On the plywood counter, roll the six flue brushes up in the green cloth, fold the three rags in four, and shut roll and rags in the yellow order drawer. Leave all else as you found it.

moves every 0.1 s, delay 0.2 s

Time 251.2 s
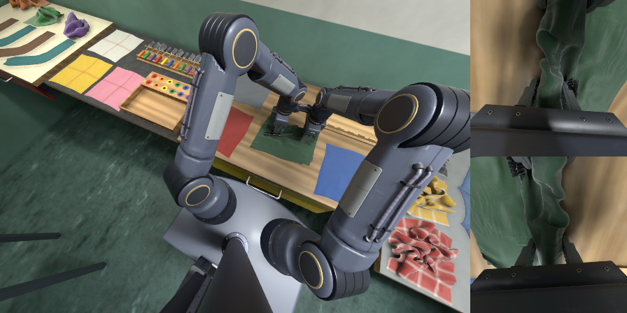C567 R580658348499600500527500596046e574548288 L551658359499600500473500404038e500548331 E530566

L500500499
L500500499500500500497
hold
L500500500
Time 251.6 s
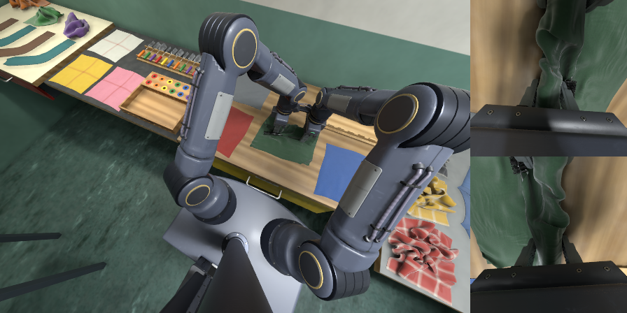C567 R580658348499600500527500596045e574548288 L551658358499600500473500404036e500548331 E530566

hold
L499500499
L499500498
L499500497
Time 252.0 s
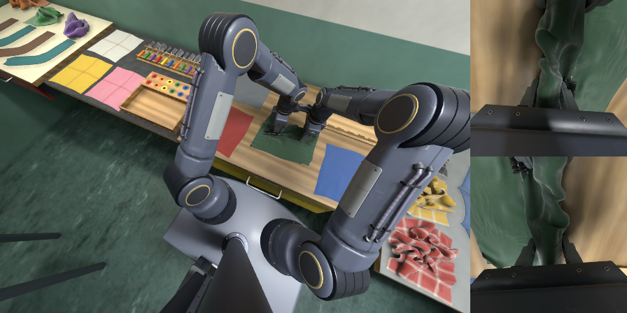C567 R580658348499600500527500596045e574548288 L551658358499600500473500404036e500548331 E530566

L499500497
hold
R500501499500500499500 L499500498
L499500497
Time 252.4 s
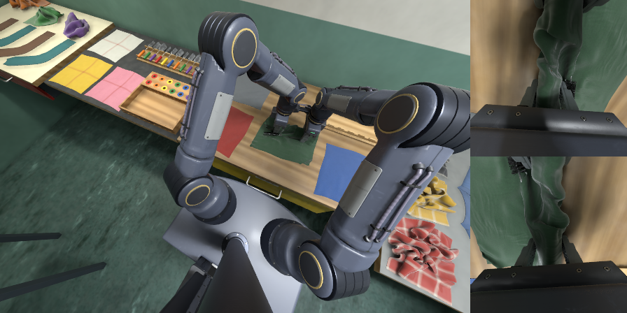C567 R580658347499600500527500596045e574548288 L551658358499600500473500404036e499547330 E530566

L499500497
L499500497
L499500497
L499500496
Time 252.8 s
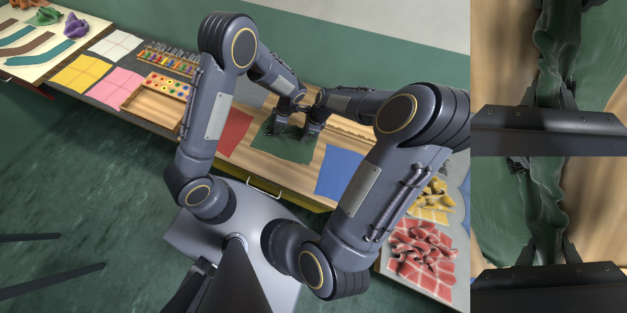C567 R580658347500600500526500596045e574548288 L551658357499600500473500404035e499547330 E530566

L499500496500500500497
R500500500 L499499497
L499499497
L499500497
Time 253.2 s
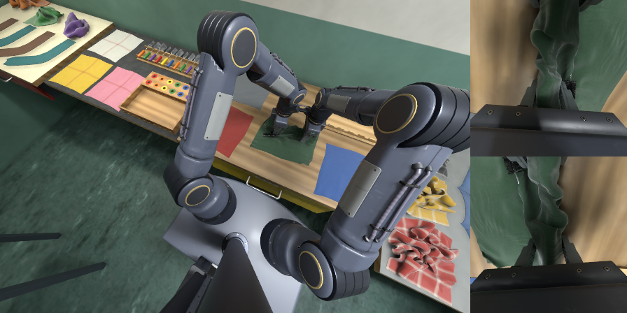C567 R580658347500600500526500597045e574548288 L550658356499600500473500404035e499547330 E530566

L499500497
L499500497
hold
L500500497
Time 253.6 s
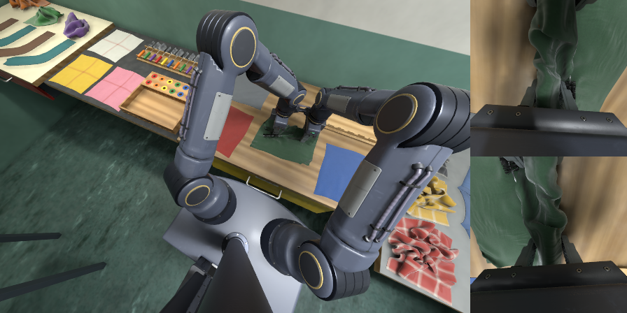C567 R580658347500600500526500597045e574548288 L550658355499600500473500404035e499546329 E530566

L500500497
hold
hold
hold
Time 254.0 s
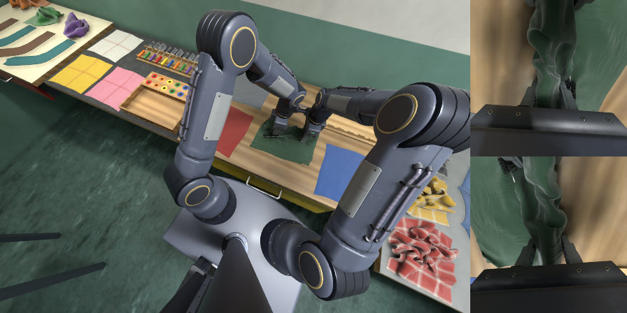C567 R580658347500600500526500597045e574548288 L550658355499600500473500404035e499546329 E530566

L500498498
L500496497
L500492497
L500490498501500499497
L500488499
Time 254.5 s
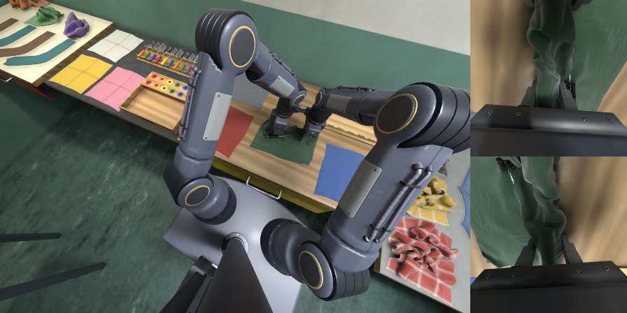C567 R580658347500600500526500597045e574548288 L550657354499600500473500404033e498545329 E530566

R499501499500501500507 L499488499500500500500
L499491499500500500497
L500494500500500500500
L500497500500500500497
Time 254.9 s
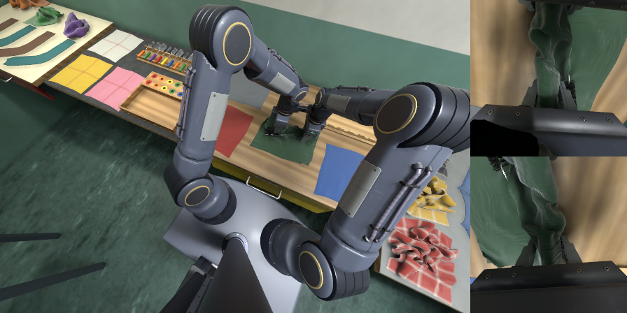C567 R580658347500600500527500596044e574548288 L550653354500600500473500404029e496543327 E530566

R500501500500500501507
R500500500500500501507 L499499499500500500497
hold
R500500499500500499497 L499499499500500500497
